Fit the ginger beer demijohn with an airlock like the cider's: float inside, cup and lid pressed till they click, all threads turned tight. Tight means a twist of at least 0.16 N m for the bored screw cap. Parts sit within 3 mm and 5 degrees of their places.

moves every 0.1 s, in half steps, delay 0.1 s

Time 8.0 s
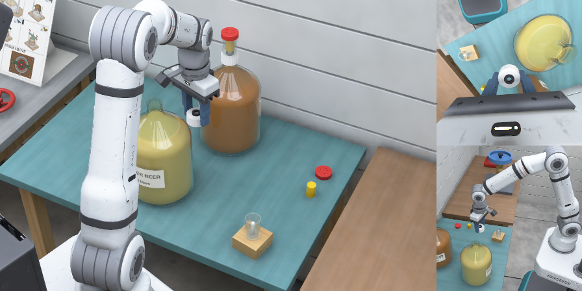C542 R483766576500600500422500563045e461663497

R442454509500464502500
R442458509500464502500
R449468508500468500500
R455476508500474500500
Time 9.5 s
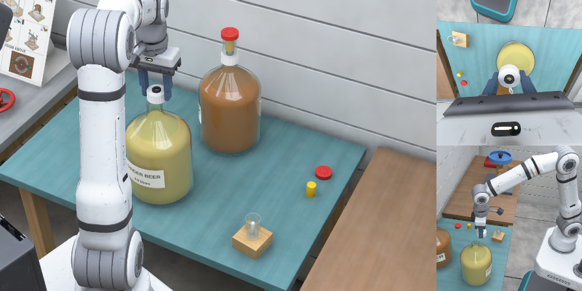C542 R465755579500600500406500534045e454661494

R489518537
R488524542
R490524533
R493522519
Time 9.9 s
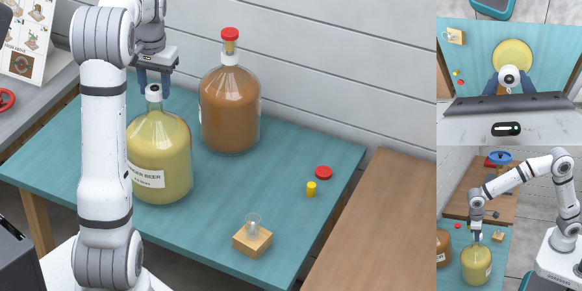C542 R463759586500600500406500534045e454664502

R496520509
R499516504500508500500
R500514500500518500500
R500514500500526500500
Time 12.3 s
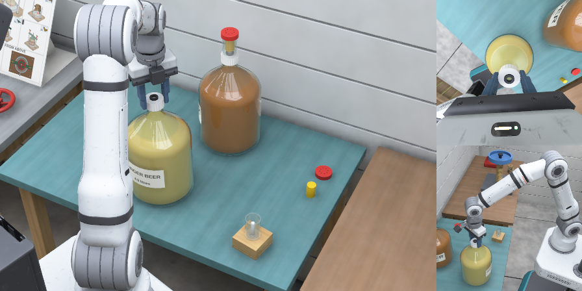C542 R462768588500600500597500524045e455666506

R501506502500608500500
R501506502498610500500
R501506502498610500500
R501506502500608498500
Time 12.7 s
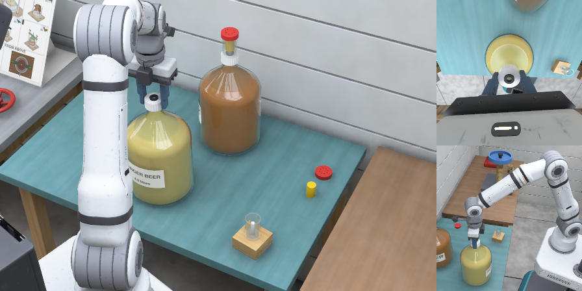C542 R462768588500600500584500446045e455666506

R503504503500608498500
R504504501498610500500
R504504501498610500500
R504504501499608498500
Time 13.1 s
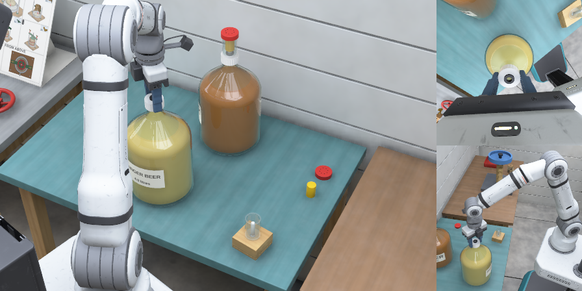C542 R462768588499600500518500402045e455666506

R504504501499608498500
R504504501498610500500
R504504501498610500500
R502502499498610500500
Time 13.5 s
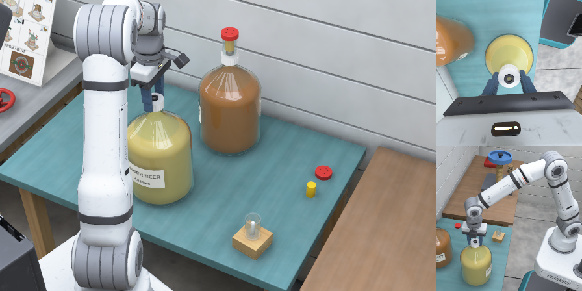C542 R462769588500600501440500420045e455667506

R502502499498608500500
R502502499498600500500
R502502499498564500500
R502502499498524500500
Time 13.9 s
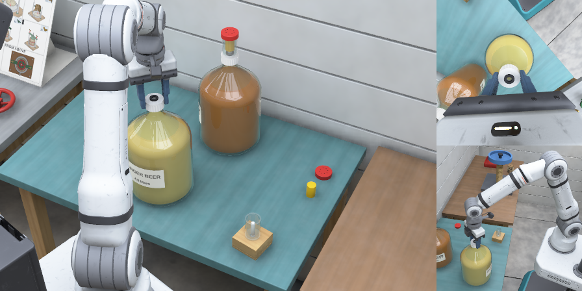C542 R462769588500600501402500483045e455667506

hold
hold
R502502499498500500510
R502502499498496500500
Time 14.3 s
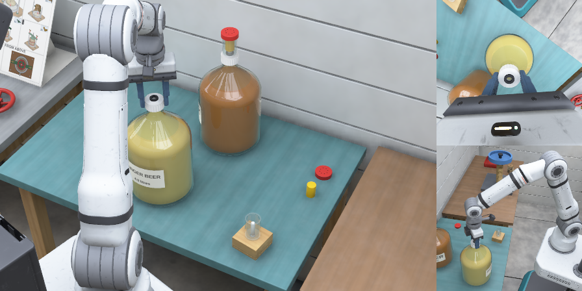C542 R462769588500600500401500487045e454667506

R500500498500488500500
R498496500500474500500
R498496500500440500500
R500500500500406502500
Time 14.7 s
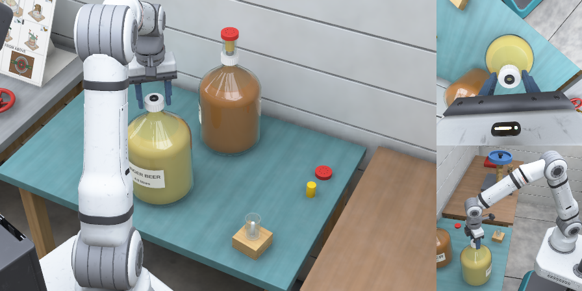C542 R462769588500600500404500472055e454666506

R500500500500392502500
R500500500500390500500
R500500500500390500500
R500500500500390500500
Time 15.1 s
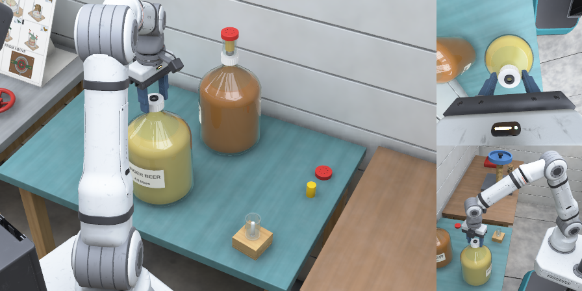C542 R462769588500600500454500411055e455667506

R500498500500390500500
R500498500500390500500
R500500500500390502500
R500500500500390502500
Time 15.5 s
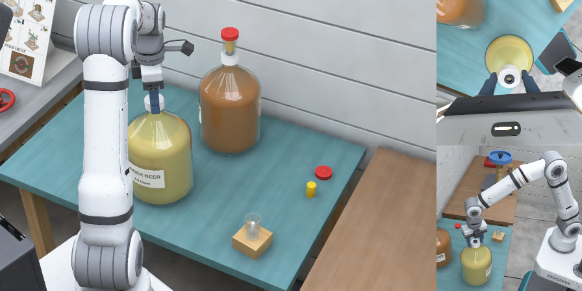C542 R462769588500600500535500406055e455667506

R500500500500390500500
R500500500500390500500
R500500500500390500500
R500500500500390500500
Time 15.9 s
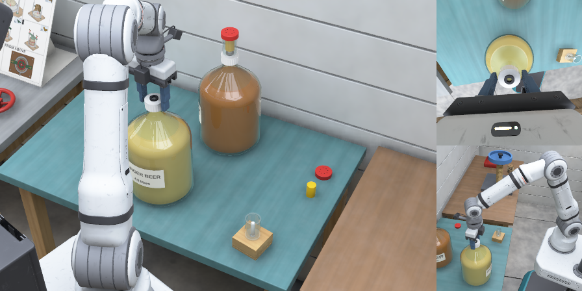C542 R462769588500600500593500463055e455667506

R500498500500390500500
R500498500500390500500
R500500500500390500500
R500500498500390502500
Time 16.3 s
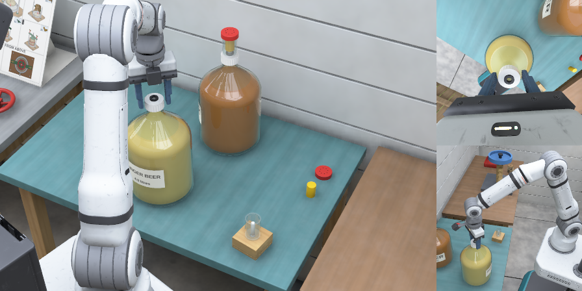C542 R462769588500600500590500544055e454667506

R500500500500390502500
R500500500500396500486
R500500500500432500500
R500500500500474500500
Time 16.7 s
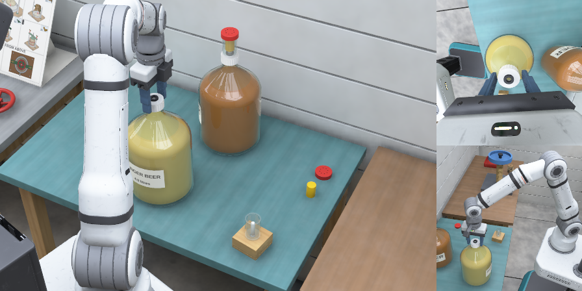C542 R462769588500600500534500594054e455667506

R500500500
hold
R500504500500508500500
R500506500500522500495
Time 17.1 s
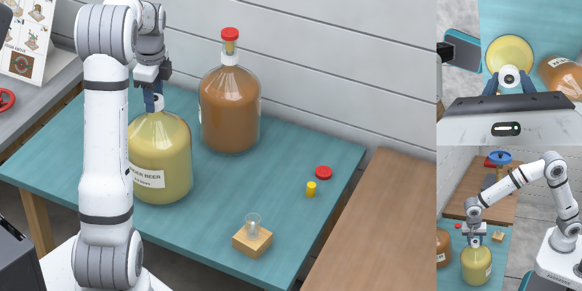C542 R462769588500600500529500596045e455667506

R500506500500556500500
R500506500500590498500
R500506500500608498500
R500506500500612498500
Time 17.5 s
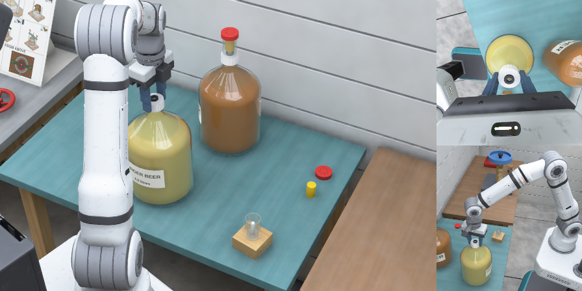C542 R462769588500600500571500570045e455667506

R500506500500612498500
R500506500500610498500
R500506500500610498500
R500506500499612498500
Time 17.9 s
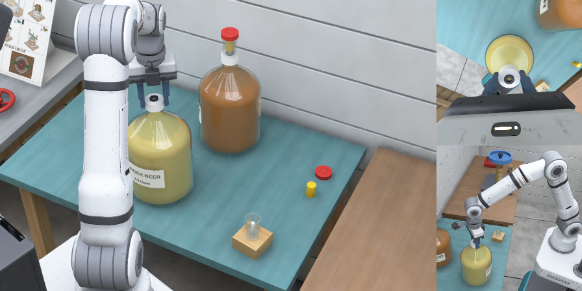C542 R462769588499600500600501495045e455667506

R500506500499612498500
R500504500499612498500
R500504500499612498500
R500504500499610498500
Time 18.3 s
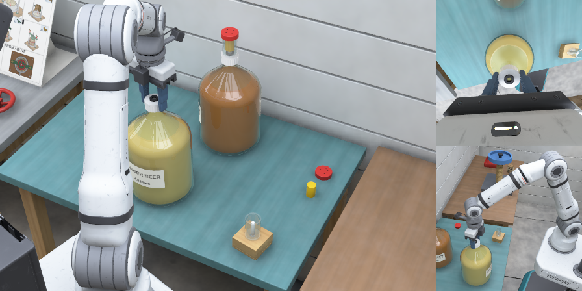C542 R462769588500600500564501423045e455667506

R500504500498610500500
R500504500498612500500
R500504500498612500500
R500504500498610500500
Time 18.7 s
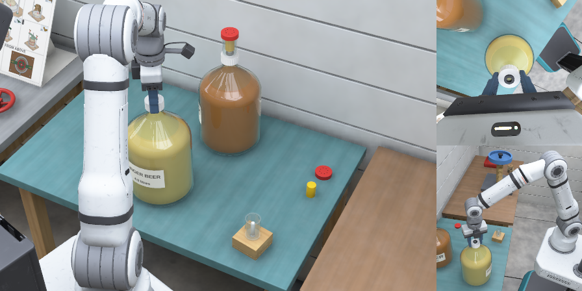C542 R462769588500600501486501401045e455667506

R500502500498610500500
R500502500498604500500
R500502500498566500500
hold
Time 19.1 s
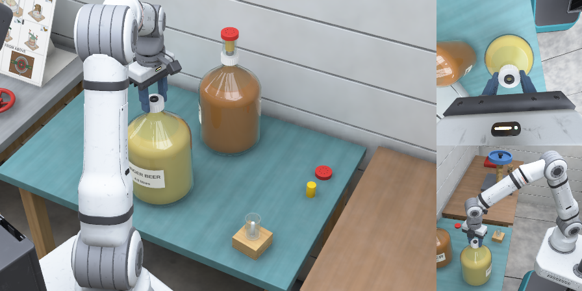C542 R462769588500600501422500438045e455667506

hold
hold
R500502500498500500510
R500502500498498500500
R500500500500488500500
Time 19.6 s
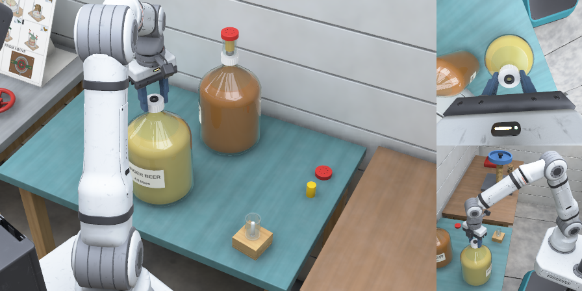C542 R462769588500600500419500441045e455667506

R500498500500474500500
R500498498500440500500
R500500500500408500500
R500500500500396500500
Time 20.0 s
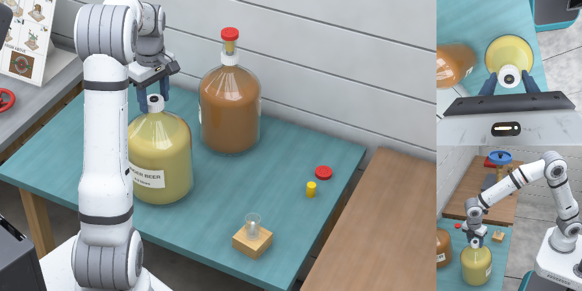C542 R462769588500600500443500418055e455667506

R500498500500394500500
R500498500498392501500
R500500500498392501500
R500502500500392500500
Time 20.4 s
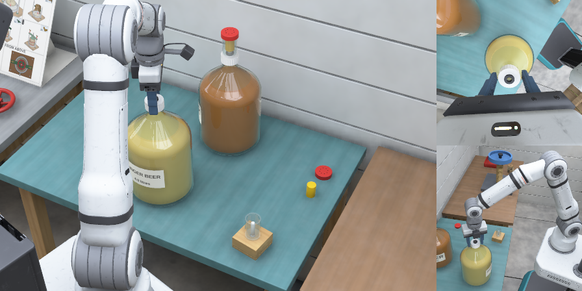C542 R462769588500600500520500402055e455667507

R500500500502392500500
R500498500500392500500
R500500500500392500500
R500500500500392502500
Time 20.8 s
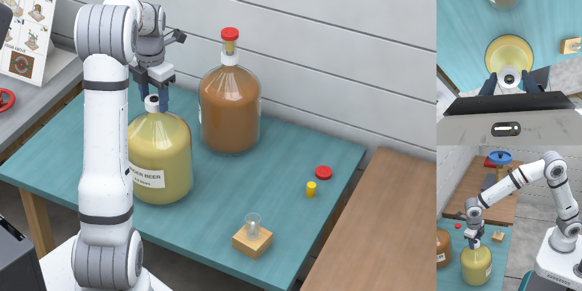C542 R462769588500600500585500448055e454667506

R500498500500392502500
R500500500500392500500
R500500500500392500500
R500500500500392500500
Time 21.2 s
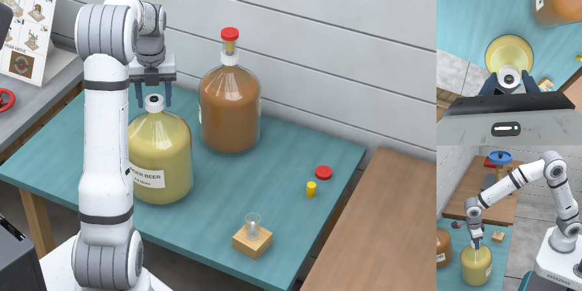C542 R462769588500600500596500527055e455667506

R500500500500392500500
R500500500500392500500
R500500500500400500486
R500500500500436500500
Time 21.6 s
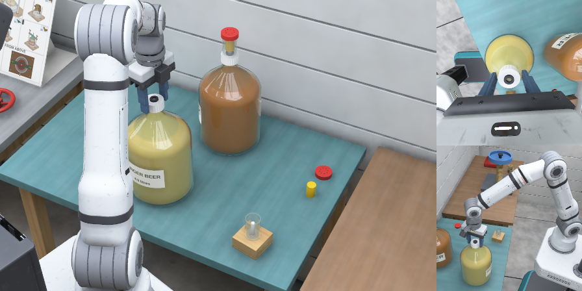C542 R462769588500600500547500588055e455667507

R500500500500474500500
R500498500
R500500500500502500500
R500502500502508500495
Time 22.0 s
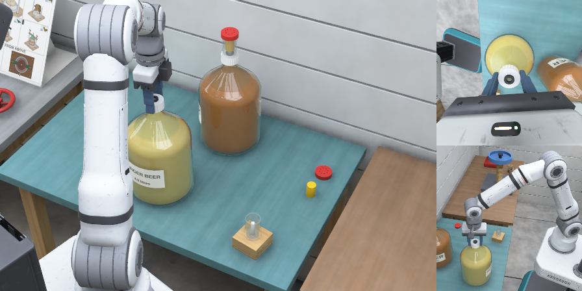C542 R462769588500600500529500596045e454667507

R500506500500522500500
R500506500500556500500
R500506500500590500500
R500506500500608500500
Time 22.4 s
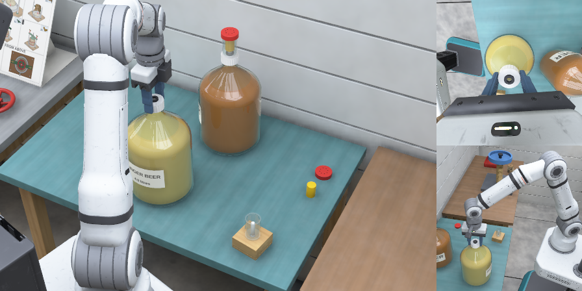C542 R462769588500600500555500583045e455667507

R500506500500612500500
R500506500500610498500
R500504500500610498500
R500504500500612500500
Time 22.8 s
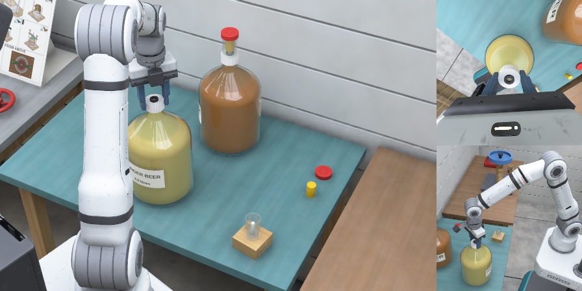C542 R462770588500600500599500516045e455667506

R500504500500612500500
R500504500500610500500
R500504500498610500500
R500504500498612500500
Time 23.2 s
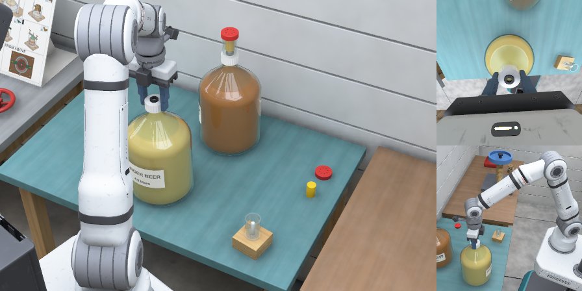C542 R462770588500600500579500438045e455667507

R500504500500612498500
R500502500500610498500
R500502500498610500500
R500502500498612500500
